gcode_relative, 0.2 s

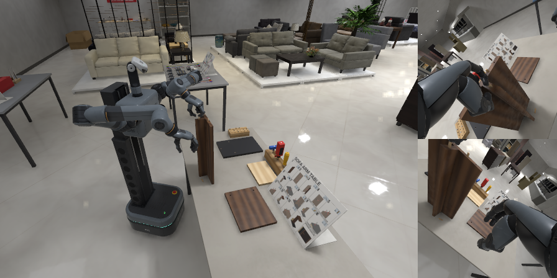R 494 -343 1158, 2 0 -100, 82 58 2, 45, tips 17 16 124, 26 78 124, 6 78 124, -15 78 121. L 473 -61 1193, 12 -1 -99, -99 4 -12, 6, tips 17 -30 107, 25 -61 105, 6 -44 74, -13 -40 67. Base. Camera 831 -1157 1799, -21 80 -56, 97 25 -1

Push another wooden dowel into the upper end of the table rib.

T2 G91 G1 X0.1 Y-0.7 Z-5.4 A0.0 B0.0 C0.0 S8.3
T2 M100 (index) 0.0 -0.8 1.5
